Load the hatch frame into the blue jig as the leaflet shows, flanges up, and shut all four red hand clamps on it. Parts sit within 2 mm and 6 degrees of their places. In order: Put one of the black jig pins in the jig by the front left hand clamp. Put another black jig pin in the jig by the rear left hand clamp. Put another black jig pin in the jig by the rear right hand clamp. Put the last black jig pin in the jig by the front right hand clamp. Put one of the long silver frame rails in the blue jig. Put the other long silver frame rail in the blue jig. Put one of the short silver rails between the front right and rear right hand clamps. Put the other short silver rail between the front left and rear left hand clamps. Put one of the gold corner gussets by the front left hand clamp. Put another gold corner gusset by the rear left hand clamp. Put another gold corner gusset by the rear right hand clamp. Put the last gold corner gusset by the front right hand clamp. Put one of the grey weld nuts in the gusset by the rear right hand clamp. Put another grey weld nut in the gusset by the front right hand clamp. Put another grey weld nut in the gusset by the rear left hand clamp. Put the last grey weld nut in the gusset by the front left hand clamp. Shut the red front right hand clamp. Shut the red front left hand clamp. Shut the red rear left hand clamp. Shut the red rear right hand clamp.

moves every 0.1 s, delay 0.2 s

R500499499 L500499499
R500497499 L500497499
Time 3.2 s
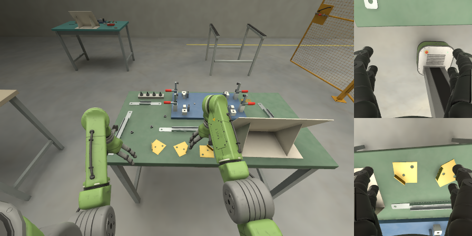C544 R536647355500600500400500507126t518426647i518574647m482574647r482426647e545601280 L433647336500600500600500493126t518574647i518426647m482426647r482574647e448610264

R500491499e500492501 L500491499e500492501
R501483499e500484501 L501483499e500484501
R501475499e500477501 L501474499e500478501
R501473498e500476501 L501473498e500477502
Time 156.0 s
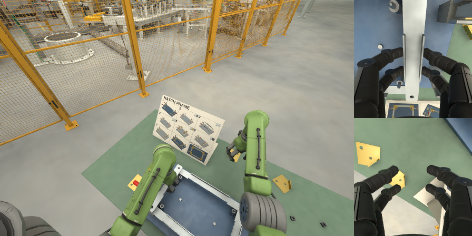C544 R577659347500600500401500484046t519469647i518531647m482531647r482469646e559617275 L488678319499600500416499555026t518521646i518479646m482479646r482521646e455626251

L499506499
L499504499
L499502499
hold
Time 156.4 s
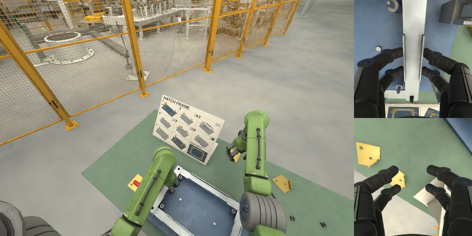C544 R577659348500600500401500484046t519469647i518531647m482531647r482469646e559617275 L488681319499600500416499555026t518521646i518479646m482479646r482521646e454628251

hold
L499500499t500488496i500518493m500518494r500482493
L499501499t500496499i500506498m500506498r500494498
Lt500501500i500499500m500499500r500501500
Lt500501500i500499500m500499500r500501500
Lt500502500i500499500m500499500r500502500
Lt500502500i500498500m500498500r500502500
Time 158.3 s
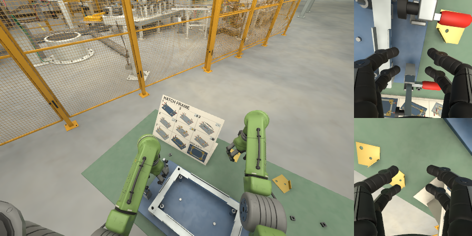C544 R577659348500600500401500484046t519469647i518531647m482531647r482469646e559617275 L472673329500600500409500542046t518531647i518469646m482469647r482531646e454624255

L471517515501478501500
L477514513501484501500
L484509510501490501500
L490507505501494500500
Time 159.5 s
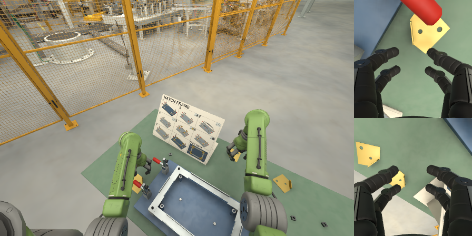C544 R577658347500600500401500484046t519469647i518531647m482531647r482469646e559617275 L452682339500600500400500493044t518530647i518470646m482470647r482530646e452627262

L502514492500492500500t500497500i500506500m500504500r500495500
L501512496500495500500t500497499i500505499m500504499r500495499
L501507499t500491497i500513496m500513496r500487496
Lt500499500i500501500m500501500r500499500
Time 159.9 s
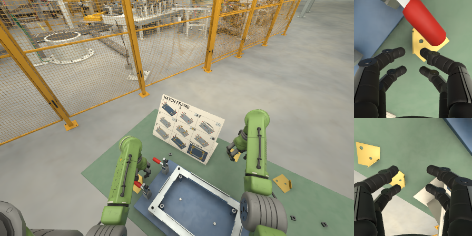C544 R577658348500600500401500484046t519469647i518531647m482531647r482469646e559617275 L453685335499600500401499483023t518518647i518480647m482481647r482520647e452627258

Lt500503501i500498501
hold
hold
hold
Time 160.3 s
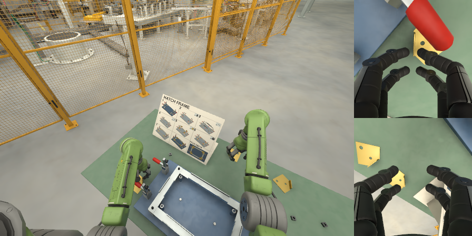C544 R577658347500600500401500484046t519469647i518531647m482531647r482469646e559617275 L453687335500600500402500481014t518515646i518485646m482486646r482515646e452628258

L499503499
L498508498500501500500
L498512498
L499512499
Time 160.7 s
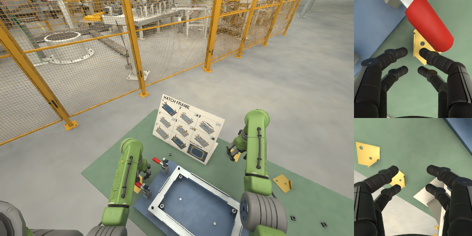C544 R577658347500600500401500484046t519469647i518531647m482531647r482469646e559617275 L453688335500600500402500482018t518517646i518483646m482484646r482517647e452628258

L500511499
L500510500
L500509499
L500506499
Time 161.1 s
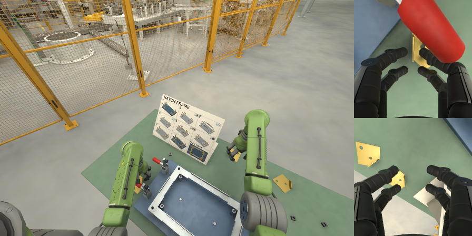C544 R577658347500600500401500484046t519469647i518531647m482531647r482469646e559617275 L453693335500600500402500482018t518517646i518483646m482484646r482517647e452630258

L500503499
hold
hold
hold
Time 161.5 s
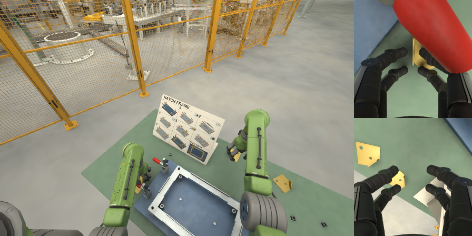C544 R577658347500600500401500484046t519469647i518531647m482531647r482469646e559617275 L453695335500600500402500482018t518517646i518483646m482484646r482517647e452631258

Lt500495500i500505500m500505500r500495500
hold
Lt500495500i500505500m500505500r500495500
Lt500495500i500505500m500505500r500495500
Lt500495500i500505500m500505500r500495500
Lt500495500i500505500m500505500r500495500
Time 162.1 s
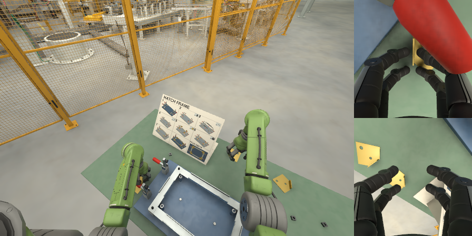C544 R577658347500600500401500484046t519469647i518531647m482531647r482469646e559617275 L453695335500600500402500482010t518513646i518487647m482487647r482513647e452631258

Lt500495500i500505500m500505500r500494500
Lt500496498i500506497m500506497r500494497
Lt500488493i500518490m500517490r500483490
Lt500481488i500528482m500527482r500473482
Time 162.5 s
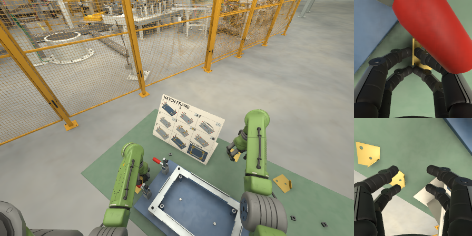C544 R577658347500600500401500484046t519469647i518531647m482531647r482469646e559617275 L453695335500600500402500482000t518508647i518492647m482493647r482507647e452631258

L499499501t500479487i500530481m500529481r500471481
L497499503t500480488m500528482
L495499505r500472482
L494499507t500480489
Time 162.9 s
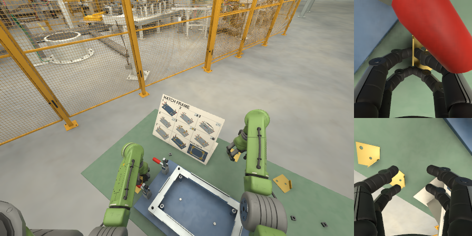C544 R577658347500600500401500484046t519469647i518531647m482531647r482469646e559617275 L453695335500600500402500482000t518506646i518493646m482495645r482505645e452631258

L496499506
hold
L499499499
hold
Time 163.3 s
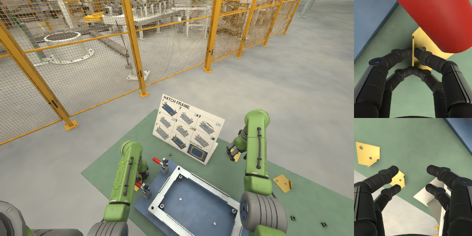C544 R577658347500600500401500484046t519469647i518531647m482531647r482469646e559617275 L451695338500600500402500482000t518506646i518493646m482495645r482505645e452630260

hold
L500499499
Lt500485492i500523487m500522488r500478488
Lt500495498i500508497m500508497r500492497
Lt500501500i500499500m500499500r500501500
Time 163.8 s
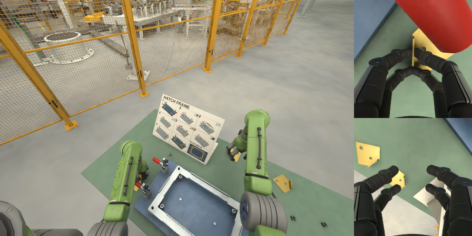C544 R577658347500600500401500484046t519469647i518531647m482531647r482469646e559617275 L451695338500600500402500482000t518506646i518493646m482495645r482505645e452630260

Lt500501500i500499500
L500499499t500501499i500499499m500499499r500501499
Lt500502499i500498499m500498499r500502499
Lt500505500i500494500m500494500r500506500
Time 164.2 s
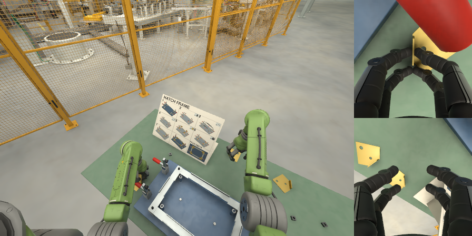C544 R577658347500600500401500484046t519469647i518531647m482531647r482469646e559617275 L451695338500600500402500482002t518509646i518491646m482493645r482508646e452630261

L500497499t500508501i500493501m500492501r500508501
L500494499t500506501i500494501m500493501r500507501
L500489499m500495501
L500486499
L500483499r500501500
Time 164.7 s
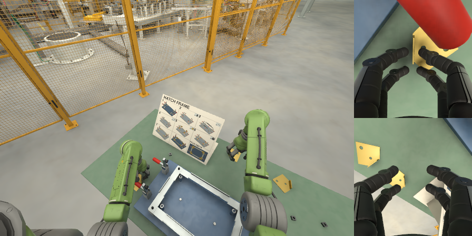C544 R577658347500600500401500484046t519469647i518531647m482531647r482469646e559617275 L451694338500600500402500482016t518516647i518484647m482485646r482515646e452630260

L500482499
L500488499
hold
hold
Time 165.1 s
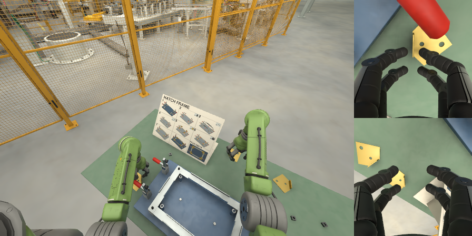C544 R577658347500600500401500484046t519469647i518531647m482531647r482469646e559617275 L451688338499600500402500482017t518517647i518484647m482484646r482516646e452628260

hold
hold
R501503505 L499492500
R503509512 L498486500500500499500
R506516523 L498485495
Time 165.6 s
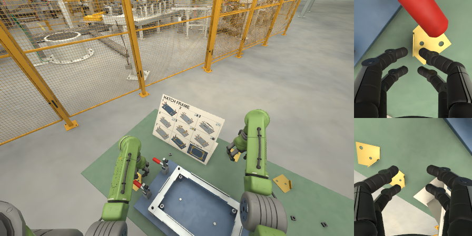C544 R577658348500600500401500484046t519469647i518531647m482531647r482469646e559617275 L451687338500600500402500482017t518517647i518483647m482484646r482516646e452628261

R507522531 L499491489
R508525536 L502502487
R508525535 L504511490
R507521531 L503514493500499500500
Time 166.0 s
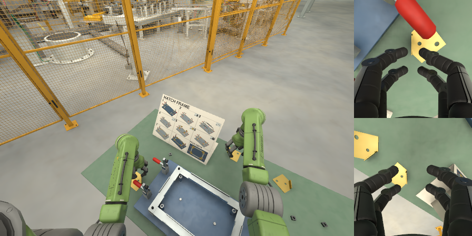C544 R579665356500600499401500484046t519469647i518531647m482531647r482469646e561617283 L450682336500600500402500482017t518517647i518483647m482484646r482516646e452626259

R506516525 L501511497
R504511517 L500506498
R502507510
R501503504
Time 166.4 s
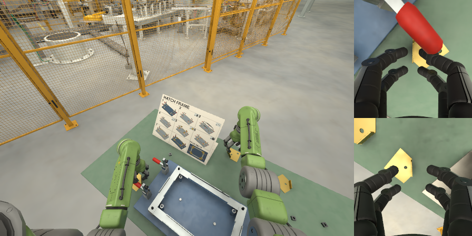C544 R582674369500600498401499484046t519469647i518531647m482531647r482469646e564615295 L451687333500600500402500481017t518517647i518483647m482484646r482516646e452628256

hold
hold
hold
L500506499
